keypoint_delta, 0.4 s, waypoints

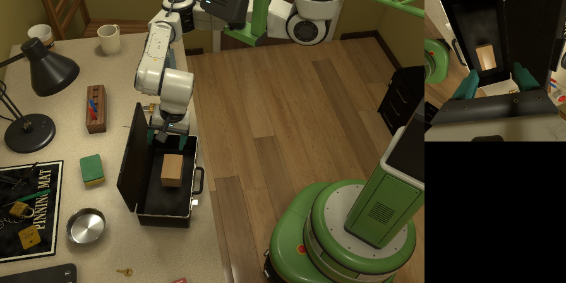R -129 878 673, -21 98 2, -97 -22 6, 77. Camera 1876, 0 79 61, 100 0 0

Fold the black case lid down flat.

R450441482471504502477483503
